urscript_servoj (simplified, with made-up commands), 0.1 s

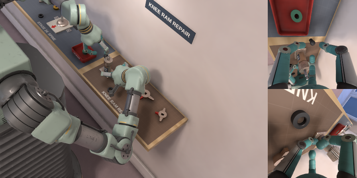R joints 33 24 -32 103 99 -98 -9, 481 -42 830, 9 68 -72, 8 72 69, 17, tips 0 11 140, 16 10 109, -16 9 109. L joints 75 31 -85 119 86 -103 -21, 500 75 892, 41 -13 -90, 72 65 24, 45, tips 0 30 147, 26 -15 146, -26 -15 147. Torso joints 350. Base. Camera -84 -648 1814, 48 40 -79, 75 -65 12
right: servoj([0.5688, 0.4249, -0.5668, 1.7956, 1.7238, -1.7155, -0.1647])
right: rq_move(225)
right: set_thumb([0.000, 0.011, 0.140])
right: set_index([0.016, 0.010, 0.109])
right: set_middle([-0.016, 0.009, 0.109])
left: servoj([1.3109, 0.5444, -1.4781, 2.0809, 1.4944, -1.7939, -0.3743])
left: rq_move(175)
left: set_thumb([0.000, 0.030, 0.147])
left: set_index([0.026, -0.015, 0.146])
left: set_middle([-0.026, -0.015, 0.147])
set_torso([0.350])
set_base([0.000, 0.000, 0.0000])

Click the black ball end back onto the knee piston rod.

right: servoj([0.5533, 0.4126, -0.5783, 1.7649, 1.6967, -1.7203, -0.1828])
right: rq_move(195)
right: set_thumb([0.000, -0.036, 0.157])
right: set_index([0.017, 0.010, 0.109])
right: set_middle([-0.017, 0.009, 0.109])
left: servoj([1.3091, 0.5424, -1.4766, 2.0728, 1.4935, -1.7901, -0.3823])
left: rq_move(174)
left: set_thumb([0.000, 0.031, 0.147])
left: set_index([0.026, -0.016, 0.147])
left: set_middle([-0.026, -0.016, 0.146])
set_base([0.000, 0.000, 0.0002])
